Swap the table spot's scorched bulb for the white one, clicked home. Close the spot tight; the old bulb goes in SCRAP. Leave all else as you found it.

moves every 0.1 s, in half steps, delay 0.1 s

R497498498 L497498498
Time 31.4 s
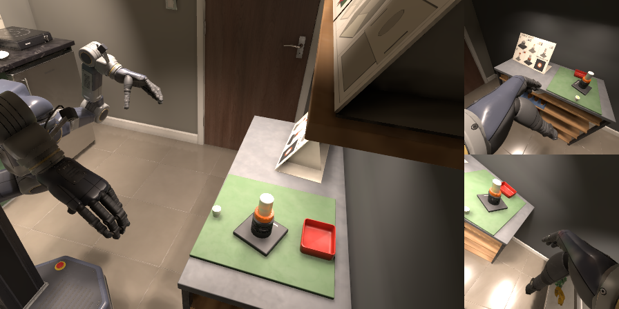C536 R438616350500600500596500473096t515488623i521606624m504606625r487607622l472604602e384625390 L428620484536571439412505453096t515512623i521394624m504394625r487393622l472396602e361655529

R497496498 L497496498
R497490498e500492500 L497490498e500492500
R497482500e499484502 L497482500e500484500
R497474500e499476502 L497474500e500476500
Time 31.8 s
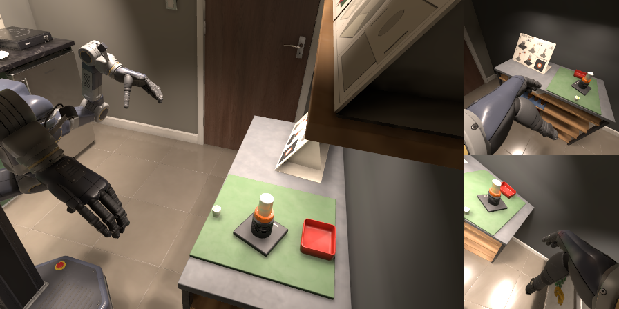C536 R438615350500600500596500473096t515488623i521606624m504606625r487607622l472604602e384624390 L428619484536571439412505454096t515512623i521394624m504394625r487393622l472396602e361654529

R497466498e500468500 L496466499e503468500
R497458498e501462498 L497456498e503460500
R497454498e501456498 L497450498e503454500
R497450498e501452498 L497448498e503452500
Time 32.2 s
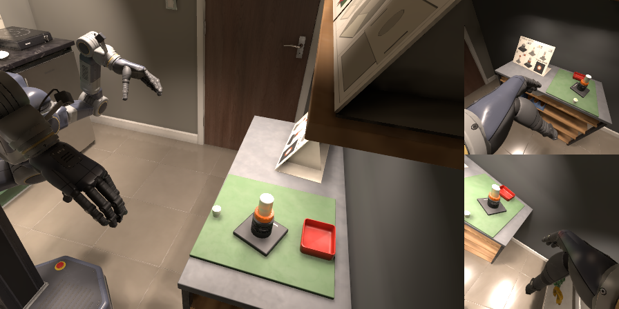C536 R438607350500600500596500473096t515488623i521606624m504606625r487607622l472604602e384617390 L428610484536571439412505453096t515512623i521394624m504394625r487393622l472396602e361646529

R497452498e501454498 L498452499e502454501
R497456500e500460500 L498456499e500460500
R497456500e500458500 L497456498e500458500
R497456498e500458500 L497456498e500458500
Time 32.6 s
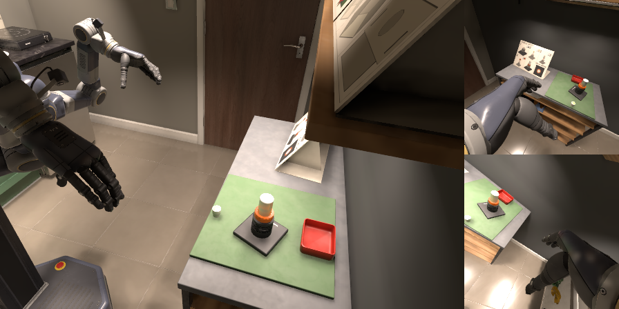C536 R438595350500600500596500473096t515488623i521606624m504606625r487607622l472604602e384604390 L428599484536571439412505454096t515512623i521394624m504394625r487393622l472396602e361634529

R497458498e500458500 L496456499e500458500
R497460498e500460500 L496458499e501462498
R497458498e500460500 L497458498e501460498
R497456498e500458500 L498456499e501458498
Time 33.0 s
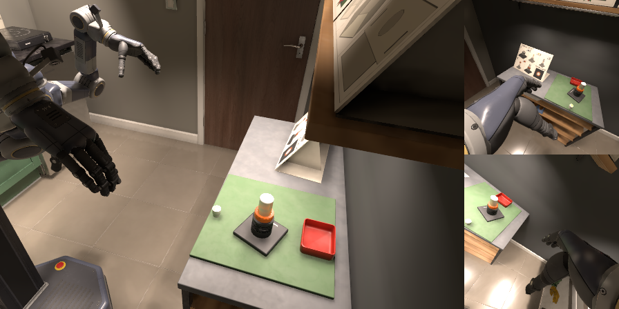C536 R438586350500600500596500473096t515488623i521606624m504606625r487607622l472604602e384595390 L428590484536571439412505453096t515512623i521394624m504394625r487393622l472396602e361624529

R497454498e500456500 L498454499e500456500
R496454499e500456500 L497452498e500456500
R496454499e500456500 L497454498e503456500
R497458498e500460500 L496458499e501460498
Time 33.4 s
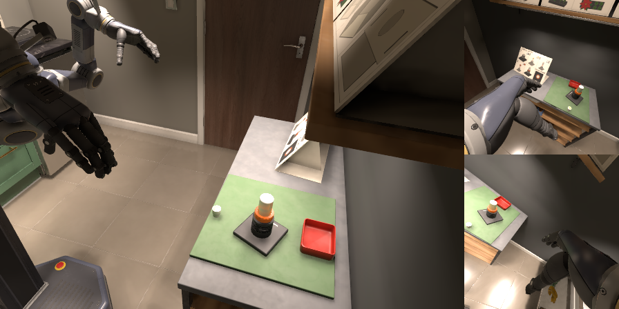C536 R438576350500600500596500473096t515488623i521606624m504606625r487607622l472604602e384585390 L428580484536571439412505453096t515512623i521394624m504394625r487393622l472396602e361614529

R498458499e500458500 L496456499e500460500
R498456499e500458500 L497454498e500458500
R496456499e500458500 L497456498e500458500
R495458496e500460500 L497458498e501460498
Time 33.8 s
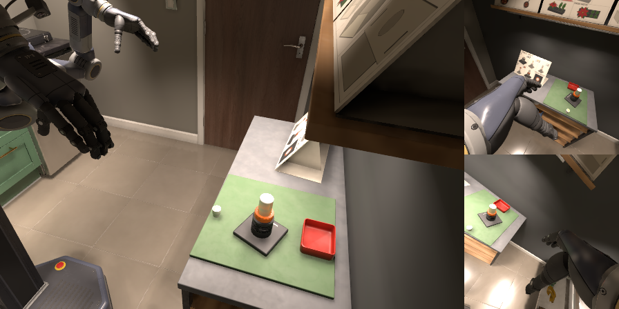C536 R438567350500600500596500473096t515488623i521606624m504606625r487607622l472604602e384576390 L428570484536571439412505453096t515512623i521394624m504394625r487393622l472396602e361605529

R497458498e499460502 L497458498e501460498
R497456498e500458500 L497456498e501458498
R496454499e500456500 L496454499e500456500
R496456499e500458500 L496454499e500458500
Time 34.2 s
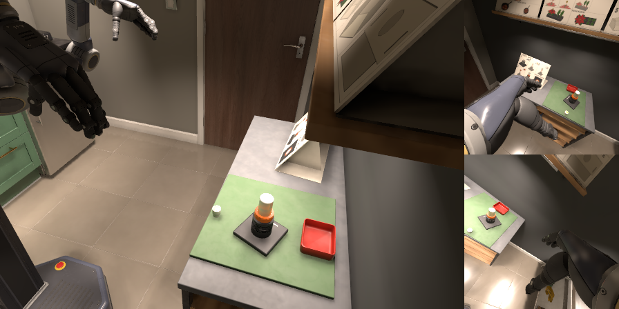C536 R438557350500600500596500473096t515488623i521606624m504606625r487607622l472604602e384566390 L428561484536571439412505454096t515512623i521394624m504394625r487393622l472396602e361596529

R496458499e500460500 L497456498e501460498
R497458498e500458500 L497456498e501458498
R497458498e499458502 L497458498e500460500
R497464498e499464502 L497464498e498466499
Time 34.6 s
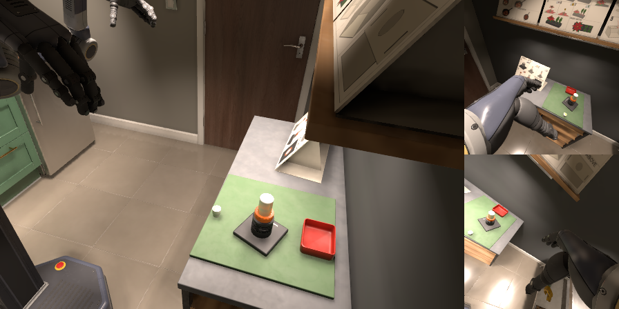C536 R438548350500600500596500473096t515488623i521606624m504606625r487607622l472604602e384557390 L428552484536571439412505453096t515512623i521394624m504394625r487393622l472396602e361586529

R497472498e500472503 L496472499e498474499
R497480498e500480503 L496480499e498482499
L497488498
R496496499
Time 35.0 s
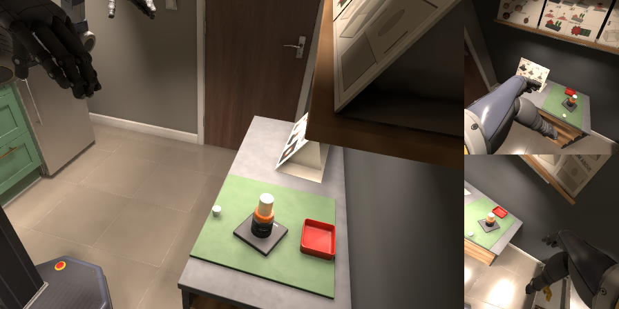C536 R438544350500600500596500473096t515488623i521606624m504606625r487607622l472604602e384553390 L428548484536571439412505453096t515512623i521394624m504394625r487393622l472396602e360583529

hold
hold
R497496498
hold
B502501498
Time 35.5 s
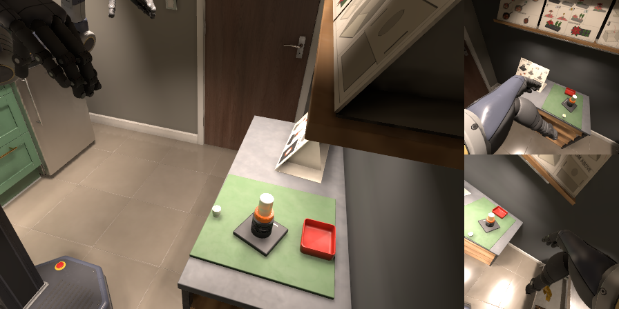C536 R438544350499600500596500473096t515488623i521606624m504606625r487607622l472604602e384552390 L428548484536571439412505454096t515512623i521394624m504394625r487393622l472396602e361582529

B509503494
B519506488
B529508481
B537510475
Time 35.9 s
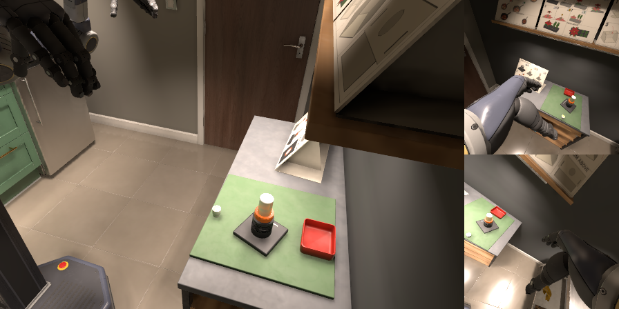C536 R440543347500600500596500470096t515488623i521606624m504606625r487607622l472604602e391552388 L433547481535571438410505456096t515512623i521394624m504394625r487393622l472396602e373582527

B544512471
B549514467
B552515465
B553515464
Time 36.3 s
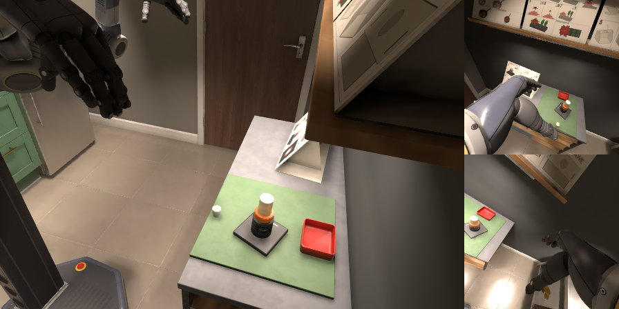C536 R457544335499600500592500462096t515488623i521606624m504606625r487607622l472604602e410552380 L462548469528571435407504464096t515512623i521394624m504394625r487393622l472396602e405582521

B553514465
B550513466
B545512469
B539511474
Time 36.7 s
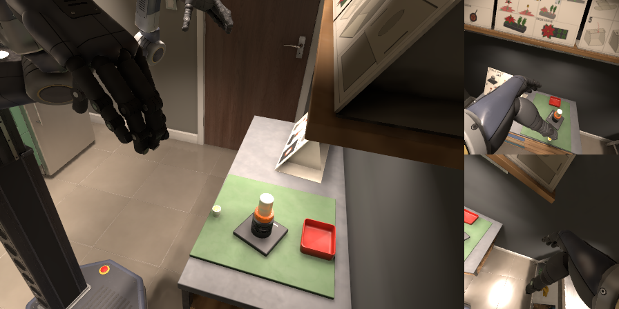C536 R471544319499600500588501452096t515488623i521606624m504606625r487607622l472604602e429552370 L491548452521571433403504474096t515512623i521394624m504394625r487393622l472396602e439582510

B532509479
B523507485
B513504491
hold
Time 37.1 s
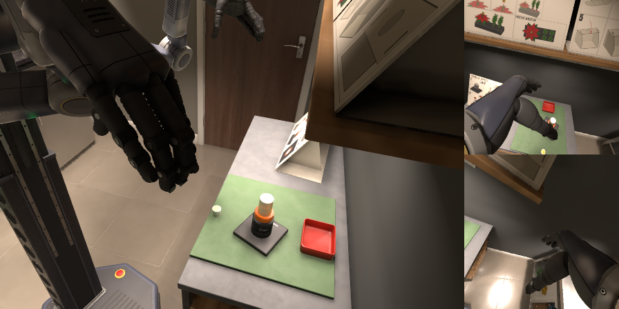C536 R479544310499600500585501447096t515488623i521606624m504606625r487607622l472604602e437552365 L506548442517571432402504480096t515512623i521394624m504394625r487393622l472396602e453582504

hold
hold
hold
hold
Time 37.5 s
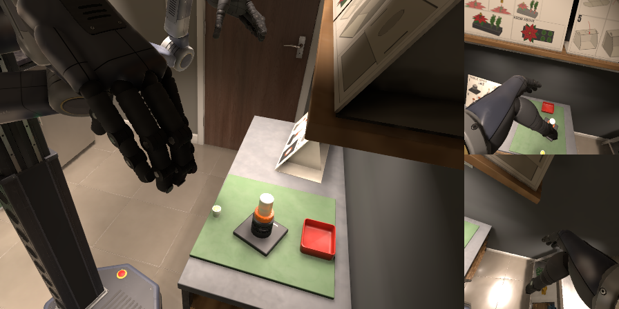C536 R477543310500600500585500447096t515488623i521606624m504606625r487607622l472604602e438552364 L505547442517571432402505480096t515512623i521394624m504394625r487393622l472396602e454582504

L507516491504504501500
R498500499 L510534485508508499500
L513558477515512497500
L517578468521516496500
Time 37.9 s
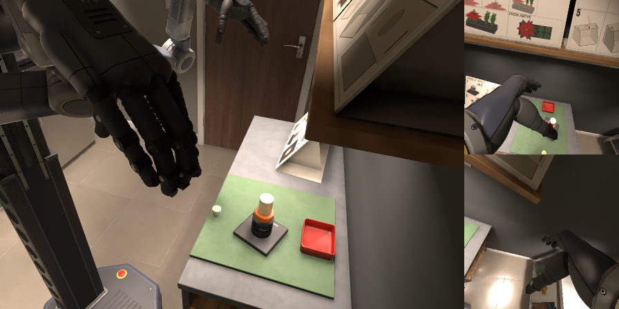C536 R479544310499600500585501447096t515488623i521606624m504606625r487607622l472604602e438552364 L507551440515573433402505483096t515512623i521394624m504394625r487393622l472396602e455584503

L522588462522520497500e503548480
L525592461525520497500e504544478
L526592460525520497500e504544478
L528592461524520496500e503542477
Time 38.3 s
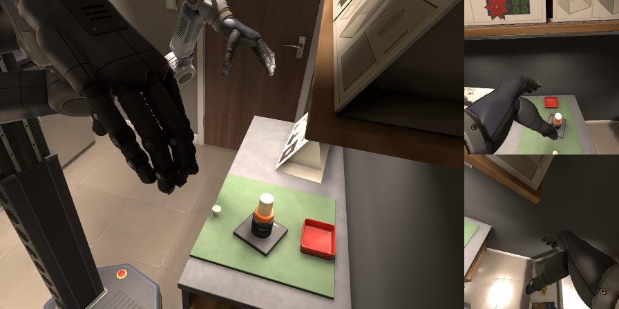C536 R478544310500600500585500447096t515488623i521606624m504606625r487607622l472604602e438552364 L513571433508583445400509499096t515512623i521394624m504394625r487393622l472396602e456595498

L525592461524520496500e501538476
L524592463524520496500e501536476
L524592460524520496500e504532475
L525594461524520499500e507526478
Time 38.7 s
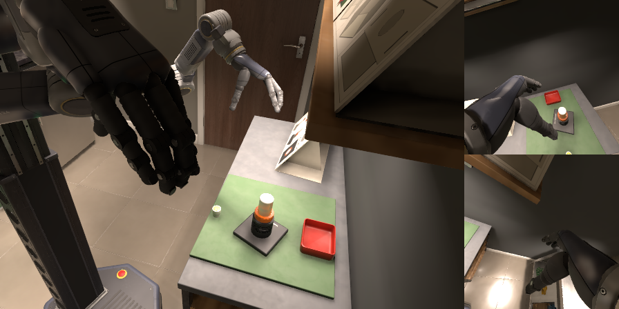C536 R478544310500600500585500447096t515488623i521606624m504606625r487607622l472604602e438552364 L520595424502592462402510518096t515512623i521394624m504394625r487393622l472396602e457605492

L525594461524520499500e510520477
L525594461524520496500e510518477
L524594460524520496500e514516475
L524592460524520496500e518514474
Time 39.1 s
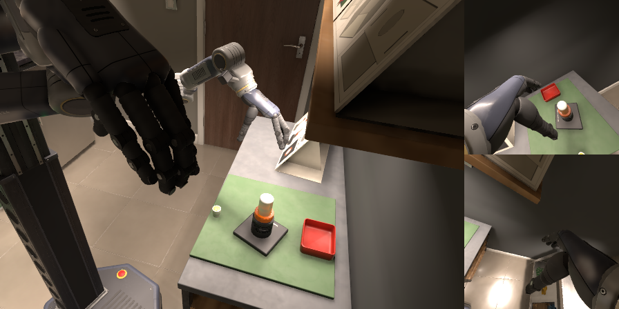C536 R478544310500600500585500447096t515488623i521606624m504606625r487607622l472604602e438552364 L526616416499598479407506535096t515512623i521394624m504394625r487393622l472396602e459609487

L525590461524520496500e521510473
L523586464521518496500e522508472
L517568472517514498500e519506476
L509542482511508499500e515502484
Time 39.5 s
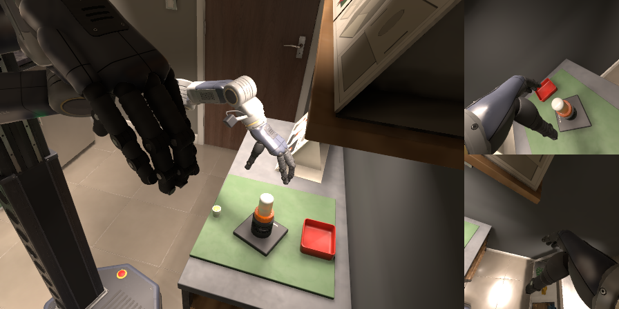C536 R478544310500600500585500447096t515488623i521606624m504606625r487607622l472604602e438552364 L531634409499600495412501548096t515512623i521394624m504394625r487393622l472396602e463610482

L502518491505504497500
hold
hold
L497498500
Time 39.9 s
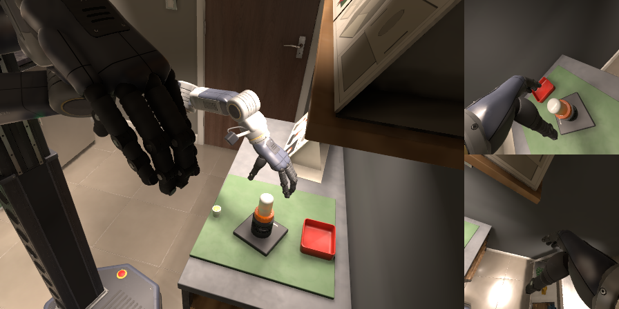C536 R478544310500600500585500447096t515488623i521606624m504606625r487607622l472604602e438552364 L533640407500600500414500552096t515512623i521394624m504394625r487393622l472396602e464611480

hold
hold
L496496499
L494496498
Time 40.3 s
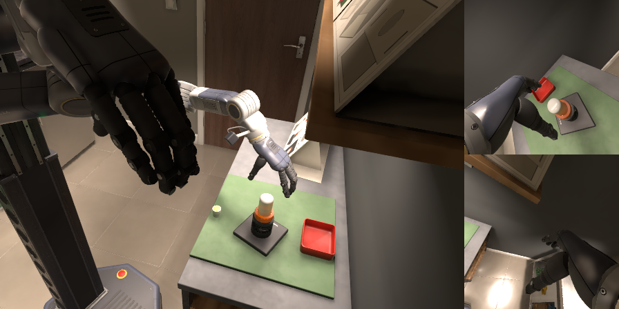C536 R478544310500600500585500447096t515488623i521606624m504606625r487607622l472604602e438552364 L533640407500600500414500552096t515512623i521394624m504394625r487393622l472396602e464611480

hold
L496498499
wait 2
L497504498500514500500t500492501i500508501m500508500r500508500l500506503
L497512498500532500500t500489501i500512501m500512500r500512500l500509505
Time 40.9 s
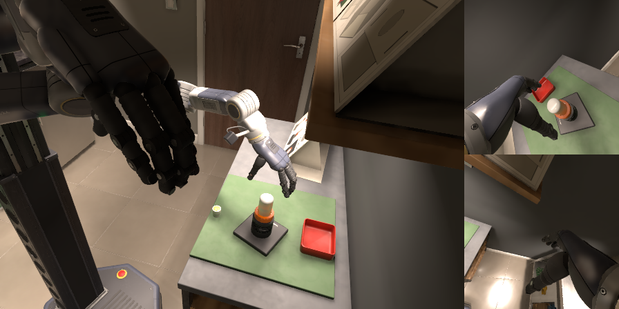C536 R478544310500600500585500447096t515488623i521606624m504606625r487607622l472604602e438552364 L532640407500600500415500553096t515512623i521395624m504394625r487393622l472396602e464611480

L498524496500554500500t500493501i500506501m500512500r500512500
L498534493500574500500t500495500i500504500m500505500r500505500l501505502
L498538493500584500500t500495501m500500501r500502500
L497538495498588499500t500482501i500510501m500502500r500501500
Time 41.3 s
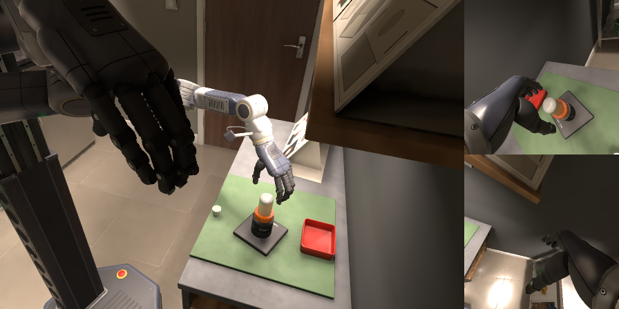C536 R478544310500600500585500447096t515488623i521606624m504606625r487607622l472604602e438552364 L532646406499600501447499585080t515501625i521406626m504406625r488406622l472406607e466609481

L497538498498588499500t500498500i500499500m500501500
L498538499498588499500t500488499i500506500m500505499
L497538498500588500500t500508499i500497499m500501500e560470443
L496540499500588500500t500507499i500498499m500499500e561466431
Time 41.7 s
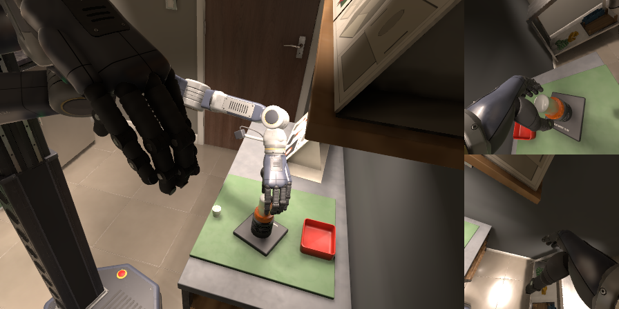C536 R478544310500600500585500447096t515488623i521606624m504606625r487607622l472604602e438552364 L532656405499600500510500599064t515490625i521411626m504409625r488407622l473406607e476605471

L497540500498586499500m500498500e560468417
L497538500498582499500e553468407
L497528500501564498500
L497518500501542498500
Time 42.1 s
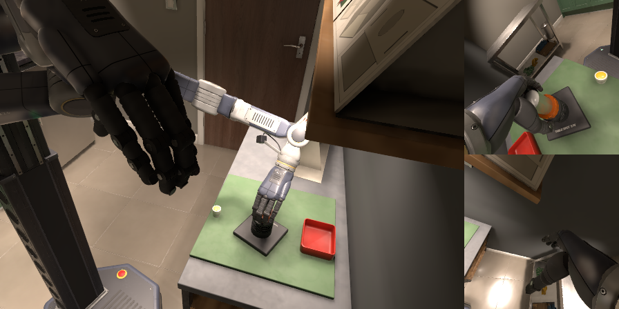C536 R478544310500600500585500447096t515488623i521606624m504606625r487607622l472604602e438552364 L532664405499600500566501575076t515499624i521408625m504408625r488407622l473406607e487598454

L496508502501520498500
L496500502500506500500
hold
hold
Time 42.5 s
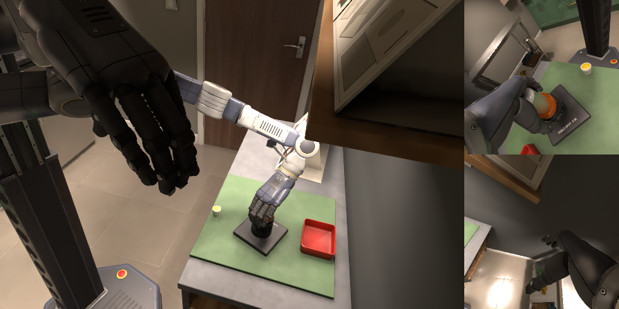C536 R478544310500600500585500447096t515488623i521606624m504606625r487607622l472604602e438552364 L532666405499600500576501565076t515499624i521408625m504407625r488407622l473406607e488597450

L497498498t500494500i500505500m500504500r500504500l500509502
Lt500487500i500513500m500512500r500512500l500511502
Lt500487500i500513500m500512500r500512500l500509501
L496498499501498498500t500499500i500501500m500503500r500507500l500503500
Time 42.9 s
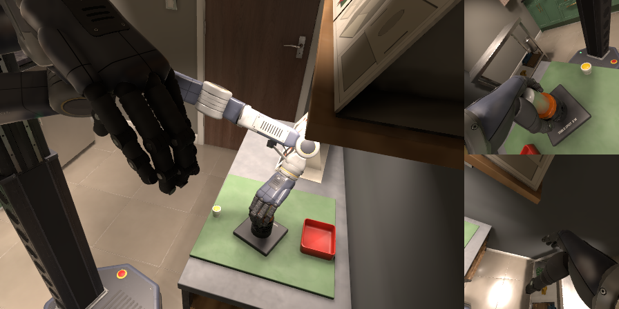C536 R478544310500600500585500447096t515488623i521606624m504606625r487607622l472604602e438552364 L532666405499600500576501565065t515493624i521414625m504413625r488412622l473414609e488597449

Lt500493500i500503500m500499500r500503500l500502500
L494498501498496499500t501480497i500510499m500502499
Lt502467493i499518498m500508499r500503500l500503500
L496498499500490500500m500508499
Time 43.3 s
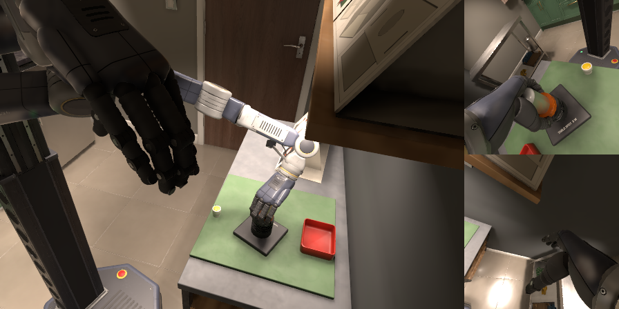C536 R478544310500600500585500447096t515488623i521606624m504606625r487607622l472604602e438552364 L533666405500600500574500567052t514486624i521418625m504418625r488420622l473418609e488598451

L494498498502454501500t504469493i499520497m500509499r500504500l500504500
L494498498500414500500e448542589
L496498499500394500500t504470493
L496498499500392500500t503472494i500518498m500508499
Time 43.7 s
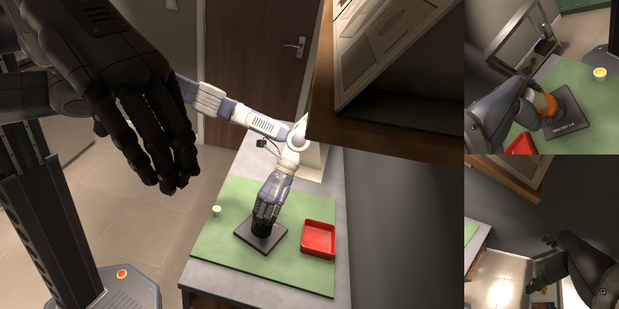C536 R478544310500600500585500447096t515488623i521606624m504606625r487607622l472604602e438552364 L532666405500600500539500592051t514485624i521418625m504419625r488424622l473423609e478606467

L496498499501394498500t503475495i500516498m500507499e422548564
L496498499500396500500t503478496m500506499e422552538
L497498498500400500500t503480496i499515498e429556513
L498498499500404500500t503481497
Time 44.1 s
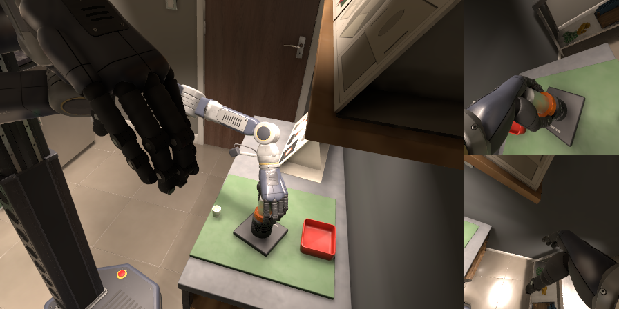C536 R478544310499600500585500447096t515488623i521606624m504606625r487607622l472604602e438552364 L532666405500600500471500596051t514485624i522418625m504418625r488424622l473423609e465614476

L497498500500404500500i499514499
L497498500500404500500
L498498499502404501500t502480496
L498498499502398501500t502479496i499515498
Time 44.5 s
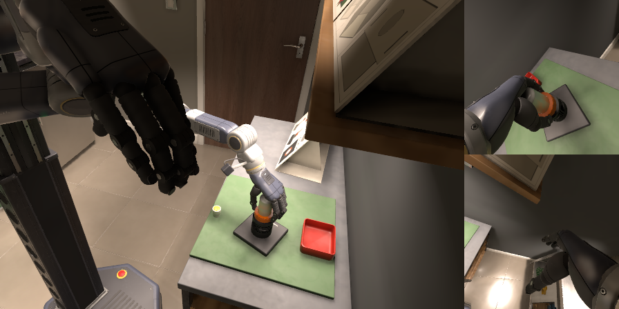C536 R478544310499600500585500447096t515488623i521606624m504606625r487607622l472604602e438552364 L532666405500600499415500552052t515485624i521418626m504419625r488424622l473423609e453625472

L499498502503392500500t502478496e517518432
L499498502503390500500
L499498502502390501500m501506499
L498498503502390501500t501478496e566478425
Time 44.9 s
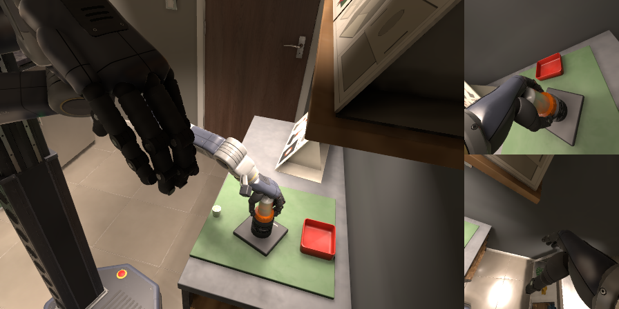C536 R478544310500600500585500447096t515488623i521606624m504606625r487607622l472604602e438552364 L532666405500600499406500467052t516485624i521418625m504419625r488424622l473423609e458630453

L498498503503392500500
L498498503502392501500
L498498503502392501500
L498498503500392500500e553448417
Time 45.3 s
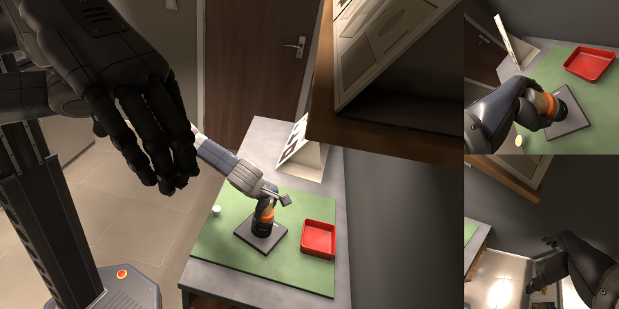C536 R478544310500600500585500447096t515488623i521606624m504606625r487607622l472604602e438552364 L532666405500600500460500409052t516486624i521419625m504419625r488424622l473423609e470623435

L498498503500408500500
L495498503500450500500
L495498503499484502500
L495498503499498502500
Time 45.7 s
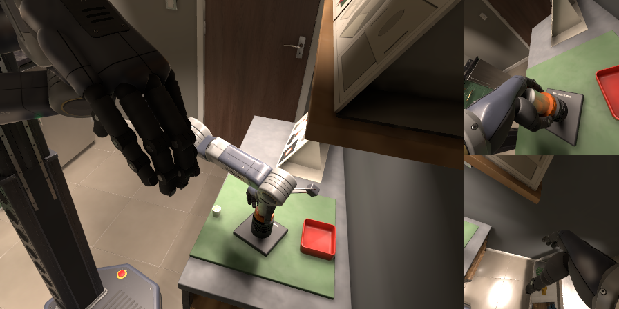C536 R479544310499600500585500447096t515488623i521606624m504606625r487607622l472604602e438552364 L533666405500600500511500401052t515486624i521419625m504419625r488424622l473423609e475617427

hold
Lt500486498i500508499m500503499
L495498503500502500500t500498500i500501500m500501500
L495498503500504500500t500501500i500499500m500499500r500499500l500499500
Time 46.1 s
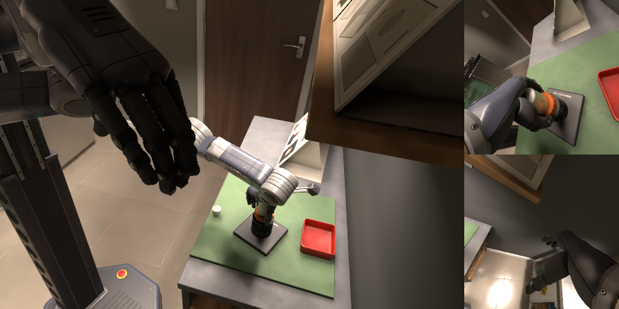C536 R478544310500600500585500447096t515488623i521606624m504606625r487607622l472604602e438552364 L532666405500600500512500401052t516486624i522419625m504419625r488424622l473423609e475617427

Lt499502500i500497500m500497500r500497500l500497500
L498498503500504500500t499502500i500496500m500496500r500495500l500495500
L499500502500504500500t499506500i500494500m500493500r500491500l500491500
L498500499500520500500t499506500i499497500m500496500r500491500l501493500
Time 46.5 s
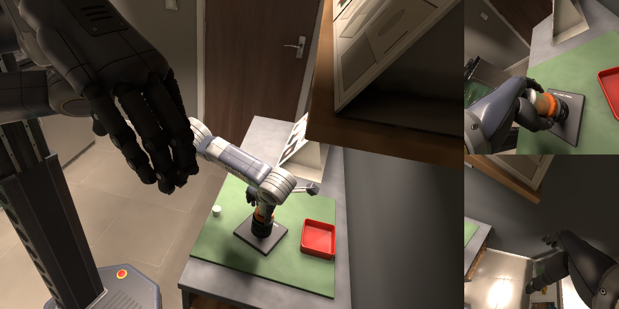C536 R478544310500600500585500447096t515488623i521606624m504606625r487607622l472604602e438552364 L532665405500600500509500400062t516491625i522414625m504415625r488419622l472417609e475617427

L498500499498560499500t499504500
L499498502498594499500t499500500r500497500
L496498502500606500500e457540584
L496498499500608500500
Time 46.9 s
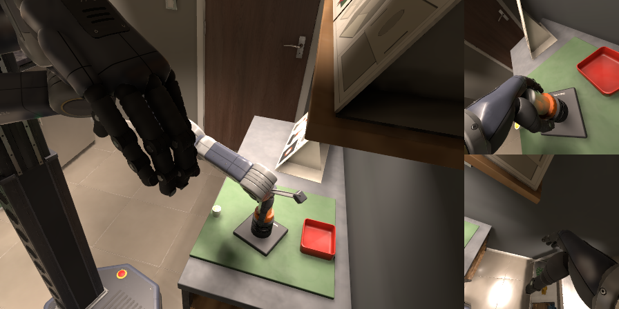C536 R478544310499600500585500447096t515488623i521606624m504606625r487607622l472604602e438552364 L533666405500600500451500413067t515494625i521413625m504413625r488412622l473413609e468625441

L496498499500608500500
L497498498500608500500e442524577
L498498499500608500500
L497498500500608500500e454504568
